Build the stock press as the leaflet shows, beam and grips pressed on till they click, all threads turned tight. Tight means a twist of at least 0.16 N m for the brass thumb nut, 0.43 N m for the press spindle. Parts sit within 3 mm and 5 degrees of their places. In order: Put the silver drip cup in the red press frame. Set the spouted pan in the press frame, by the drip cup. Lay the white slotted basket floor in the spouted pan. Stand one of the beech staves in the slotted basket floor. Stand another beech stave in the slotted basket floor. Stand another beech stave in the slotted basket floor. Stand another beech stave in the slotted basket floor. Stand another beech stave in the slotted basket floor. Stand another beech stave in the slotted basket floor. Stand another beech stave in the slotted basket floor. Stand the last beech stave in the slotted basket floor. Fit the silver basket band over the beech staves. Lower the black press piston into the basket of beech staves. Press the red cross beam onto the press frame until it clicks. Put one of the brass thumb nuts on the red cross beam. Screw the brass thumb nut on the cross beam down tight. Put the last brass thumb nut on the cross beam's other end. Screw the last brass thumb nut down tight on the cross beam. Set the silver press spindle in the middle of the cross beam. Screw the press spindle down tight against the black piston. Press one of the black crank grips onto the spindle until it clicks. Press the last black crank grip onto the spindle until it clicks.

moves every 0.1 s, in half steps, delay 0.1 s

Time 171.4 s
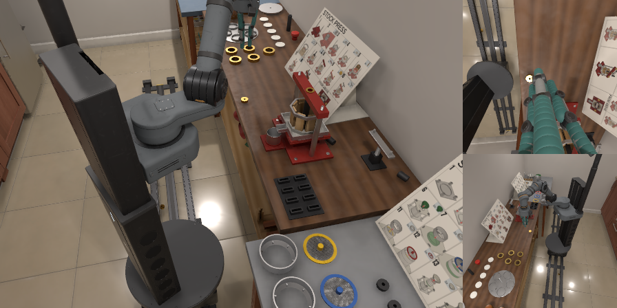C546 R513659554500600501557499582021e496584497

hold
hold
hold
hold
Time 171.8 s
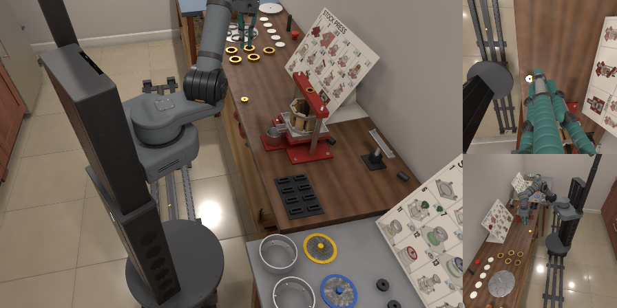C546 R513659554500600501557499582021e496584497

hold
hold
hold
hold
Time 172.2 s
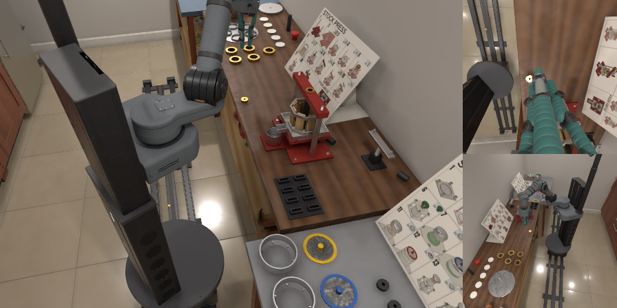C546 R513660554500600501557499582021e496584497

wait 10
B500500505
B500500515
B500500527
B500500539
B500500550
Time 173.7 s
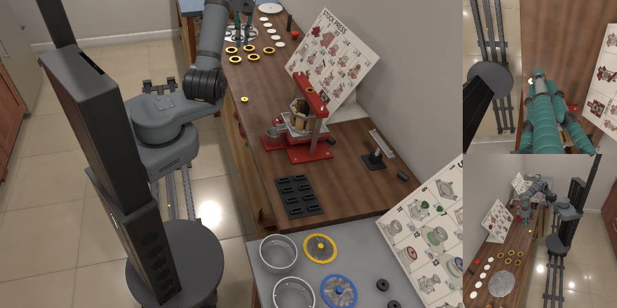C546 R508660557500600501553499585021e493584500

B500500559
B500500567
B500500572
B500500576
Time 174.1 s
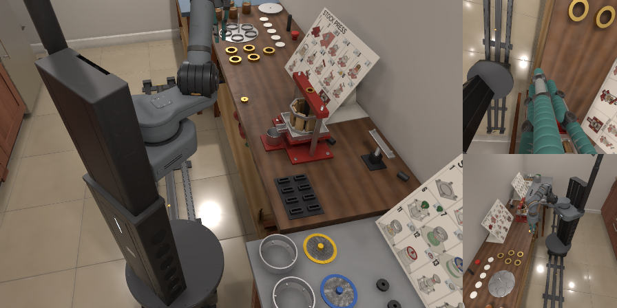C546 R484660568500600501538499593021e479584509

B500500577
B500500577
B500500575
B500500571
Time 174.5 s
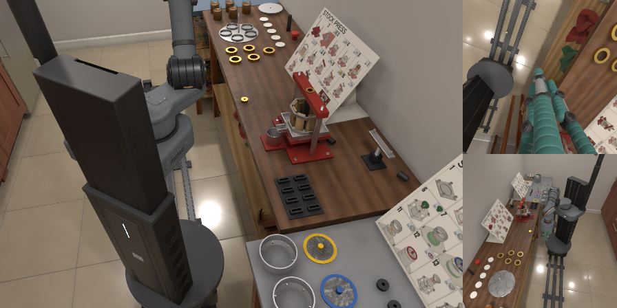C546 R449660575500600501516499599021e459584517

B500500564
B500500555
B500500545
B500500535
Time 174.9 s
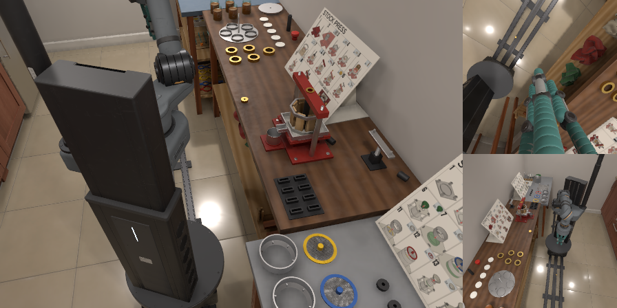C546 R419660575500600501496499600021e440584519

B500500523
B500500511
hold
hold
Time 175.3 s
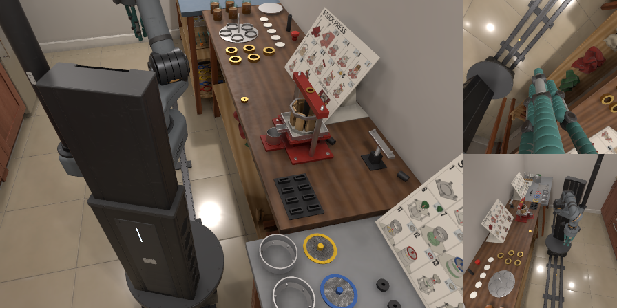C546 R408660573500600501488499599021e433584519

hold
hold
hold
R500502500
R500508500e500508500
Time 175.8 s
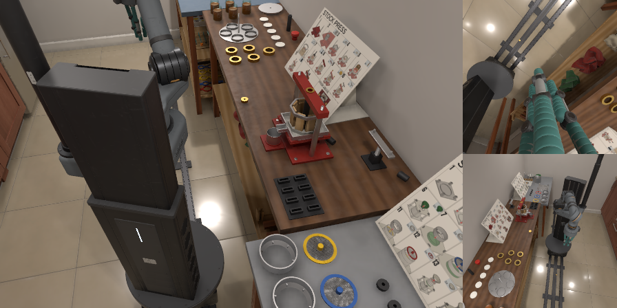C546 R408660573500600501489499599021e433584519

R500516500e500516500
R500522500e500522500
R500526500e500528500
R500532500e500534500
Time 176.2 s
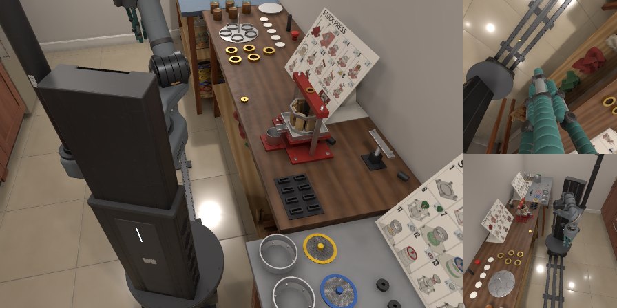C546 R408663573500600501489499599021e433587519

R500540500e500538500
R500546500e500542500
R500550500e500544500
R500550500e500544500
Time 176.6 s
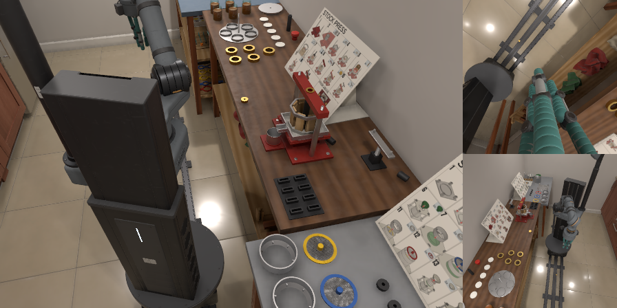C546 R408671573500600501489499599021e433595519

R500546500e500544500
R500544500e500544500
R500542500e500544500
R500544500e500544500
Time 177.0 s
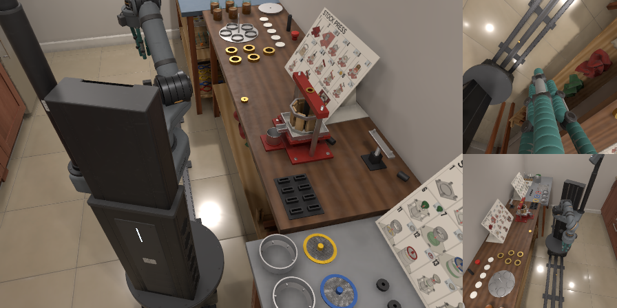C546 R408682573500600501489499599021e433605519

R500544500e500544500
R500544500e500544500
R500544500e500544500
R500542500e500544500
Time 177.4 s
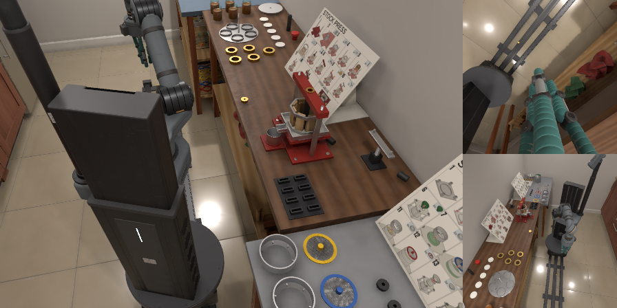C546 R408691573500600501489499599021e433615519

R500542500e500544500
R502544501e500544500
R502546501e500546500
R500544500e500546500
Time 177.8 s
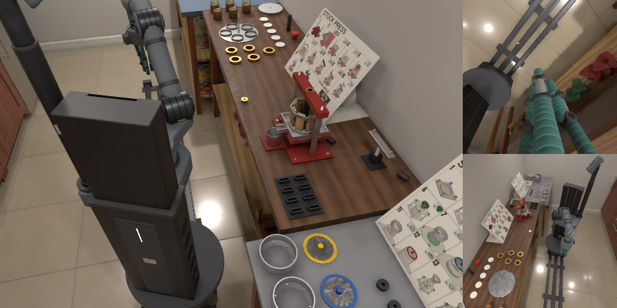C546 R408701573500600501489499599021e433624520

R498544499e500546500
R500542500e500544500
R500544500e500544500
R500546500e500544500
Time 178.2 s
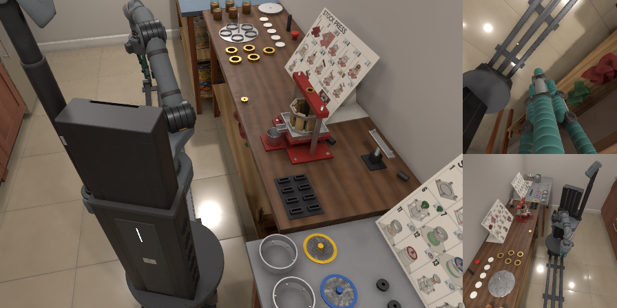C546 R408710573500600501489499599021e433634520

R500544500e500544500
R500544500e500544500
R500546500e500544500
R500544500e500544500
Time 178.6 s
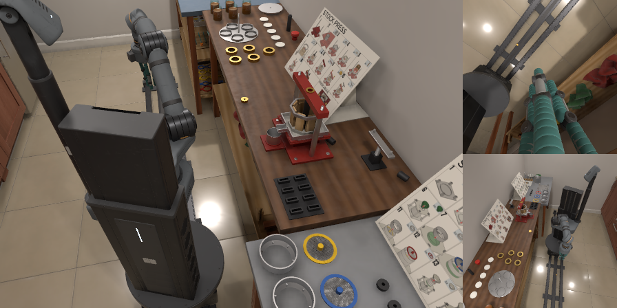C546 R408720573500600501489499599021e433644520

R500542500e500544500
R500542500e500544500
R500544500e500544500
R500546500e500544500
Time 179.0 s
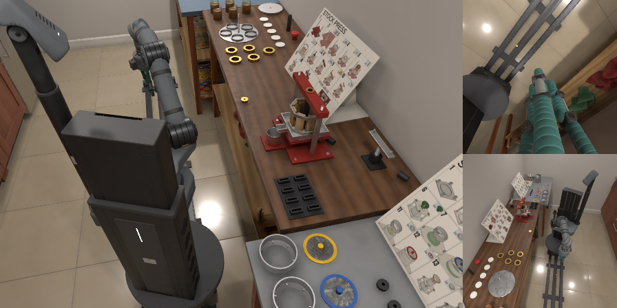C546 R408730573500600501489499599021e433653520

R500544500e500544500
R500542500e500544500
R500542500e500544500
R500544500e500544500
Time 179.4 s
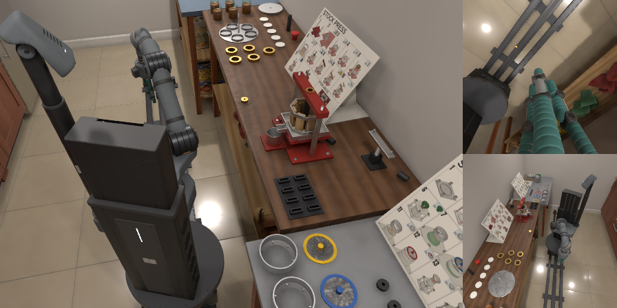C546 R408739573500600501489499599021e433663520

R500546500e500544500
R500544500e500544500
R500542500e500544500
R500542500e500544500
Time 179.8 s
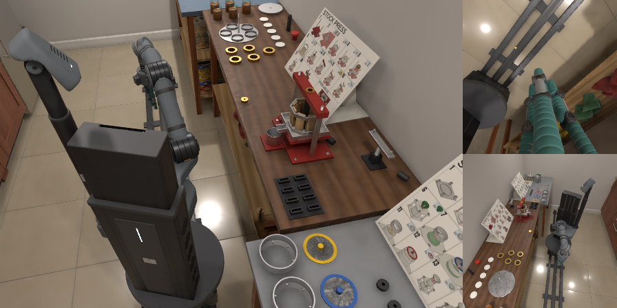C546 R408749573500600501489499599021e433672520

R500538500e500542500
R500532500e500540500
R500524500e500530500
R500518500e500520500
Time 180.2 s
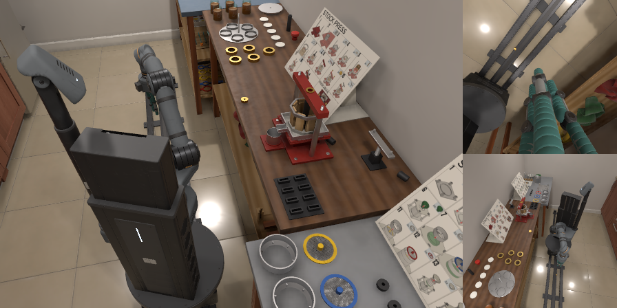C546 R408757573500600501489499599021e433682519

R500512500e500512500
hold
hold
hold
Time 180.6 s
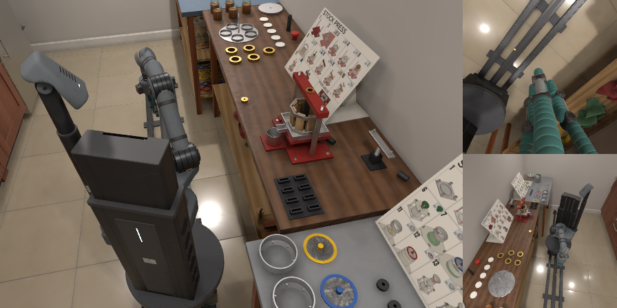C546 R408759573500600501489499599021e433685519

R500504500
R500514500e500512500
R500528500e500528500
R500540500e500538500
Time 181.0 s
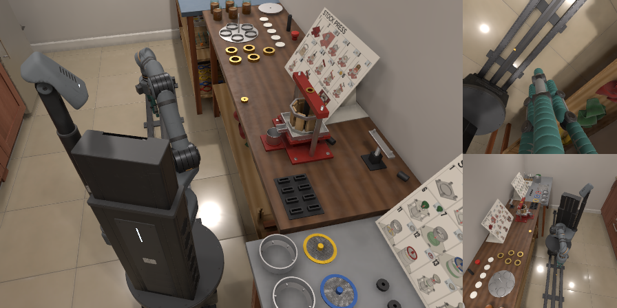C546 R408761573500600501489499599021e433685520

R500548500e500540500
R500548500e500542500
R500546500e500544500
R500542500e501544498
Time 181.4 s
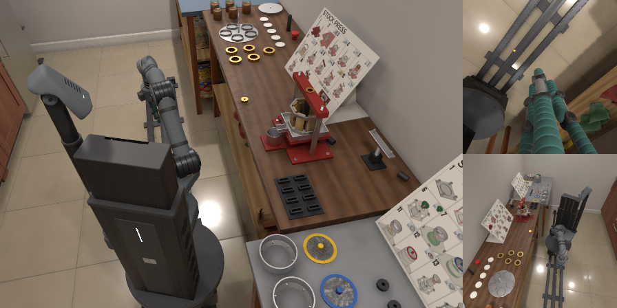C546 R408770573500600501489499599021e433694520

R500542500e500542500
R500540500e500540500
R500540500e500540500
R500542500e500542500
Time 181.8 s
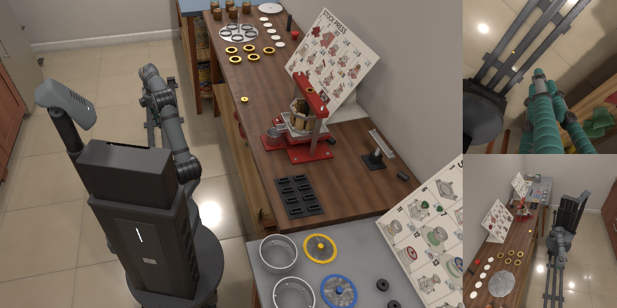C546 R408780573500600501489499599021e433703520

R500542500e500542500
R500542500e500542500
R500540500e500542500
R500538500e500542500
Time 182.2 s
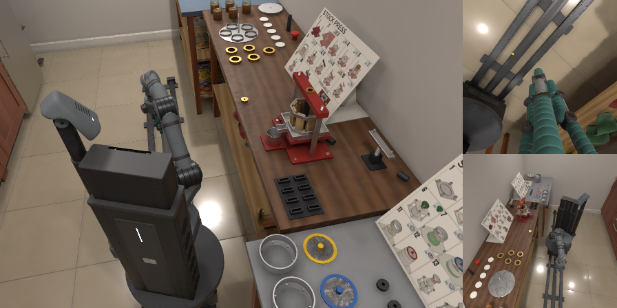C546 R408789573500600501489499599021e433712520

R500528500e498538499
R500514500
hold
hold
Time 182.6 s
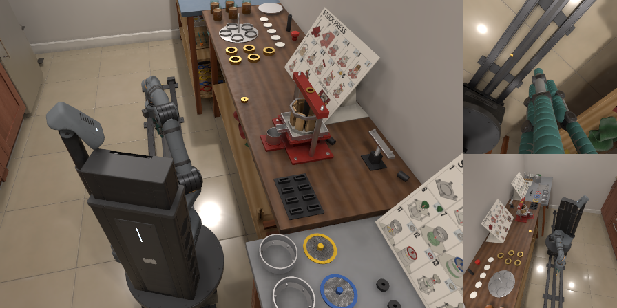C546 R408795573500600501489499599021e433720519

hold
hold
R499512494500508500524
R499524489500516500500
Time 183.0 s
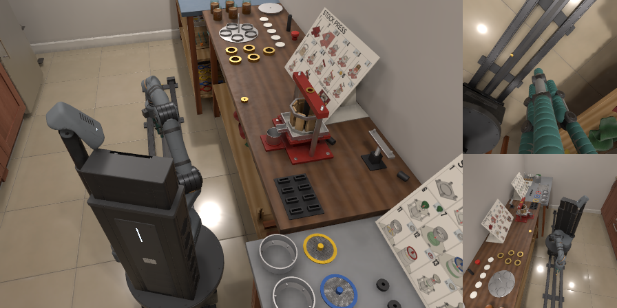C546 R408794573500600501489499599021e433719519

R498538483500526500500
R498548477500534500500
R498554475500538500500
R498556475500538500500
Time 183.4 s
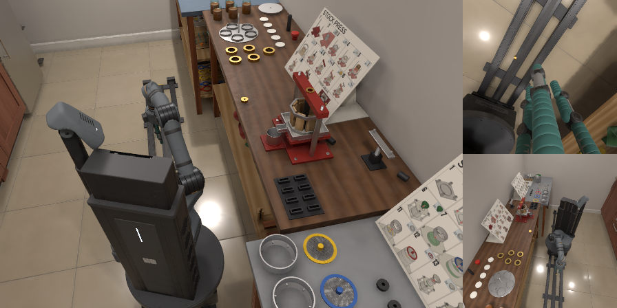C546 R408802570500600501507499600041e434719517

R496556473499538502500
R496554473500538503500
R498552475502538501500
R498554475500538500500
